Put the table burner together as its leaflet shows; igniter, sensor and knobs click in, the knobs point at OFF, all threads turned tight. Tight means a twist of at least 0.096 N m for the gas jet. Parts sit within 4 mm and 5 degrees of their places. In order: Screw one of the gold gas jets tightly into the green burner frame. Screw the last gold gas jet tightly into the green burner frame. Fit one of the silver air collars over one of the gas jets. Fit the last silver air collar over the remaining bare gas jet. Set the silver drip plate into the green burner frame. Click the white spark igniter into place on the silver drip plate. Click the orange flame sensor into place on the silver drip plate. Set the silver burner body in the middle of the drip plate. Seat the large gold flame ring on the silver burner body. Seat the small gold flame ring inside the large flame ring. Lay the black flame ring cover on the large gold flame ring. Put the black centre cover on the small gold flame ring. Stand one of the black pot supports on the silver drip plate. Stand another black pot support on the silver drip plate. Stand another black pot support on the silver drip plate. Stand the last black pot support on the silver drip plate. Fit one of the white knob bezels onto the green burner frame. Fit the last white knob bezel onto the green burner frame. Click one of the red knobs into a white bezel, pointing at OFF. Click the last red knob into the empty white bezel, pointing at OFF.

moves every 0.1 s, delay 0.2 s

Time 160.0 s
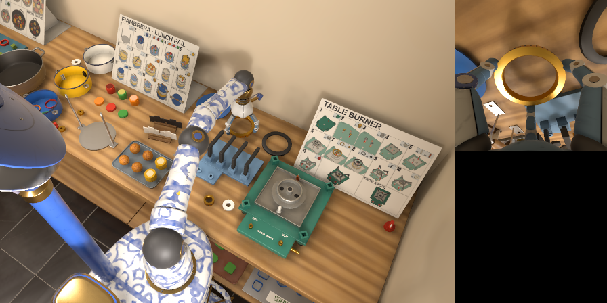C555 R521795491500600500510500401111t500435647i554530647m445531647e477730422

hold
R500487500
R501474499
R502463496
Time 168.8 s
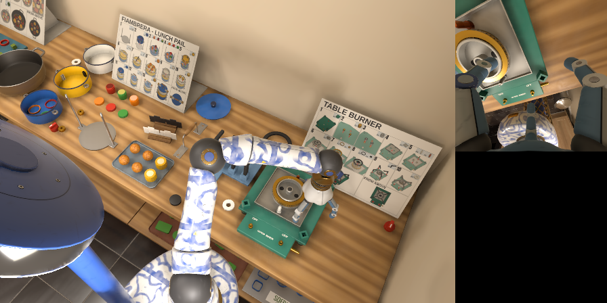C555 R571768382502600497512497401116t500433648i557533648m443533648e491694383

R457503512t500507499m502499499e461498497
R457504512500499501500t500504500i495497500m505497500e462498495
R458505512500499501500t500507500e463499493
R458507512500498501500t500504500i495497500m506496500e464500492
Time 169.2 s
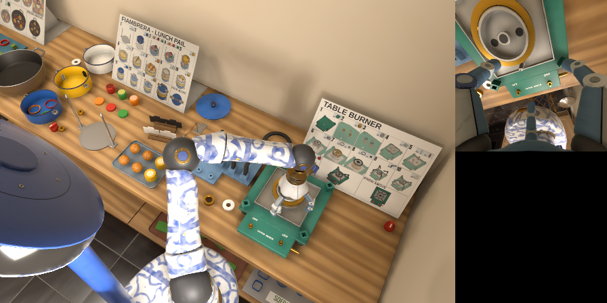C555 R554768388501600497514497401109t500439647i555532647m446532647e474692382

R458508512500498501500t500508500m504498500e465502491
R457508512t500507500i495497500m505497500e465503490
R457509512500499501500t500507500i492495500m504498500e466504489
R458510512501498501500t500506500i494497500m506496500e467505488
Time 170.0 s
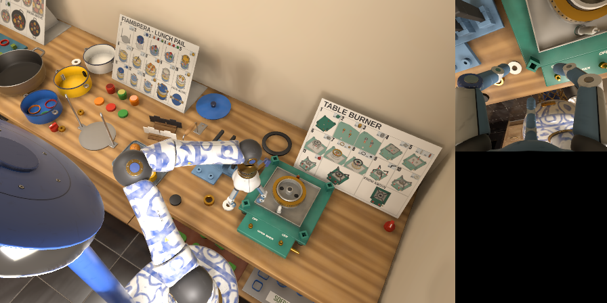C555 R519776399501600499518499402079t500453647i542524647m458524647e444695374

R458516512t500505500i495498500m504497500e473511487
R459519512501498501500t500505500i493496500m506496500e474513488
R460523511t500505500i495497500
R466526509t500505500i495497500m505498500
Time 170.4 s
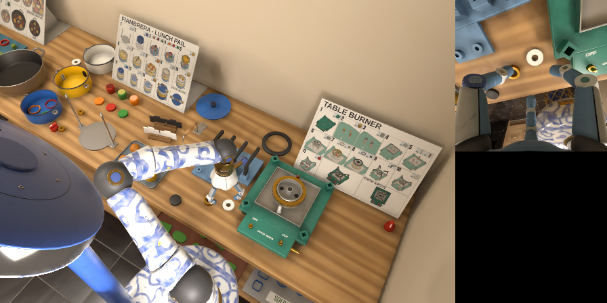C555 R501782404501600499520499402068t500459647i536521647m463521647e431698367

R479525505t500504500i496498500m505498500
R492521502t500503499i496497499m504498499
R499514500t500507498i491495497m509495497
R500507500t500501500i499500500m501499500
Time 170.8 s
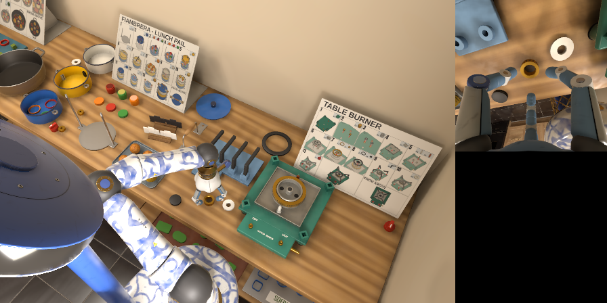C555 R489792407500600500521500402056t500465647i531518647m469518647e424704364

R500502500
Rt500497501i504502501
hold
R500500500
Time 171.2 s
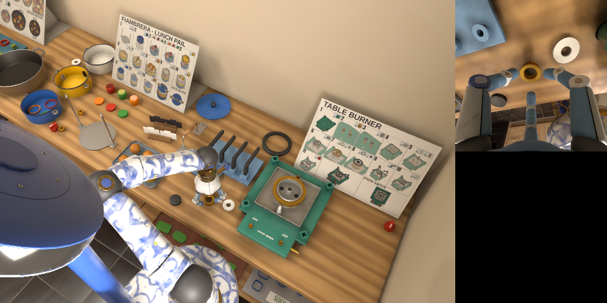C555 R489795407500600500521500402050t500467646i528517646m471517646e424705365

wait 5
R501500500
hold
hold
hold
R501504501500499500500
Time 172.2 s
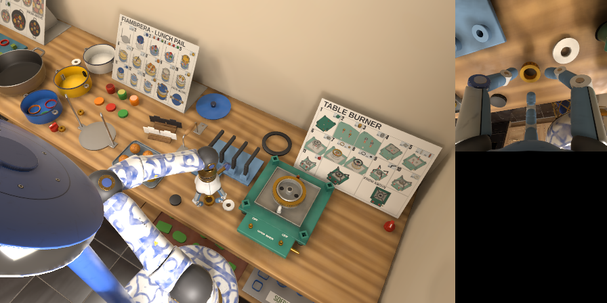C555 R489795407500600500521500402052t500466646i530517646m471517647e424705365

R502509502
R502513502e501509507
R501513501e500509506
R500508500e500506503
R500503500
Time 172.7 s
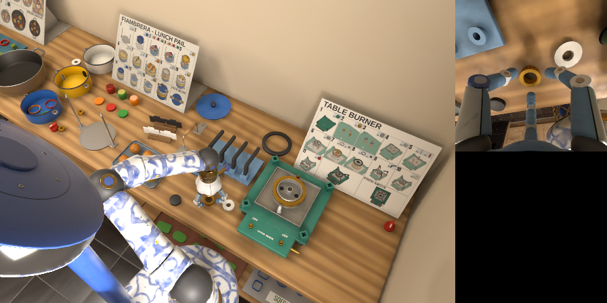C555 R490799408500600500522500402052t500466646i530517646m471517647e424707367

hold
Rt500505500i496497500m505497500
Rt500511500i491495500m510494500
Rt500511500i490494500
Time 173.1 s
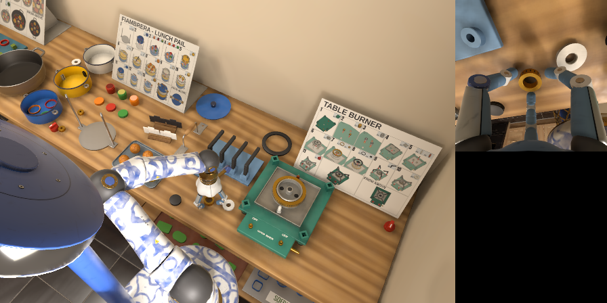C555 R490801408500600500522500402052t500466646i530517646m471517647e424709368

Rt500503499i496498499m504498499
Rt500504497i494497497m507495496
Rt500506497i493496496m509494495
R500496500m508495496
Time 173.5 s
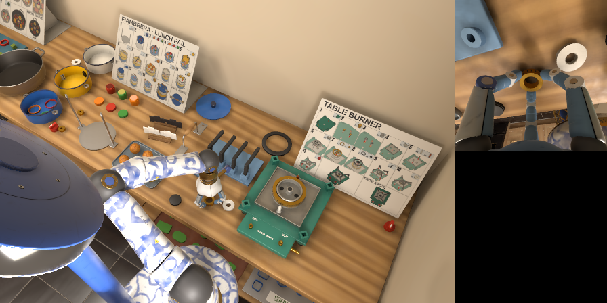C555 R490801408500600500522500402037t500474647i523513647m477514647e424708368

R500489500i494497498
R500484500
R500481499
R501484500t500507497i493496497m509494496
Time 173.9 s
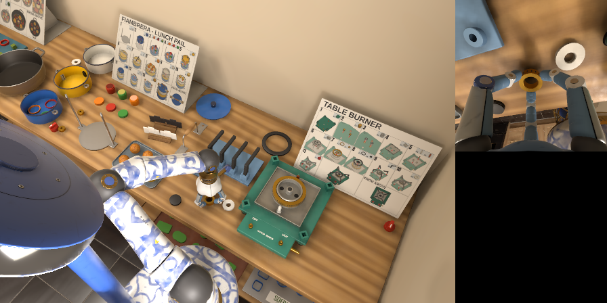C555 R490799408500600500522500402036t500474646i522512645m478513646e424707367

Rt500508497i491495496m510493496
Rt500509497i490494496m511493495
hold
hold
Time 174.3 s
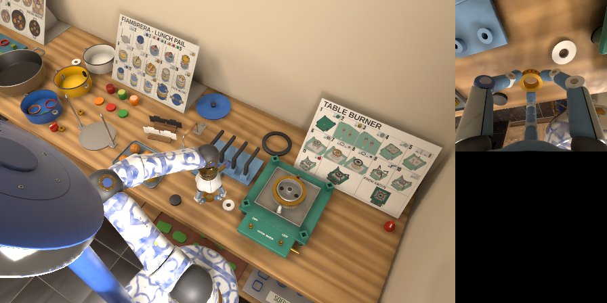C555 R490793408500600500522500402035t500474646i522513645m478513646e425704365

R507488499
R515477499e509492503
R530471499e517489509
R542471500e527488516
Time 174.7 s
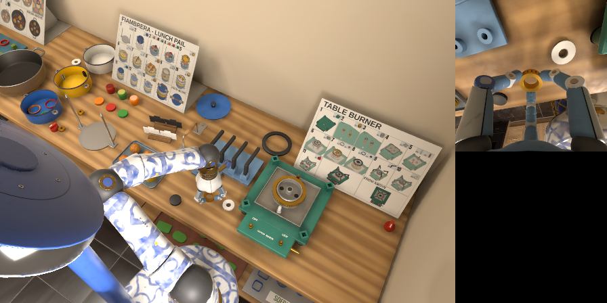C555 R491792408500600500522500402035t500474646i522512645m478513646e425703365

R551472500e535487520
R553474499e538489521
R554478498e540491520
R556481499e543493520
